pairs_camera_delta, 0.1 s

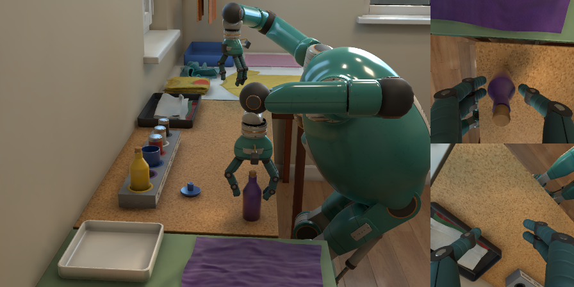R 59 -236 1958, 0 93 37, 65 29 -71, 71, tips 0 -45 146, 12 43 147, -12 43 147. L 88 115 1302, -1 93 37, -100 -4 7, 54, tips 0 36 145, 12 -35 146, -12 -35 146. Base. Camera 663, 0 -93 -37

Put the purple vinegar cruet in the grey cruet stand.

R: position x=+0 y=+0 z=+0 grip=+1 thumb thumb_x=+0 thumb_y=+0 thumb_z=+0 index index_x=+0 index_y=+0 index_z=+0 middle middle_x=+0 middle_y=+0 middle_z=+0 | L: grip=-9 thumb thumb_x=+0 thumb_y=-5 thumb_z=+0 index index_x=+0 index_y=+5 index_z=+0 middle middle_x=+0 middle_y=+5 middle_z=+0
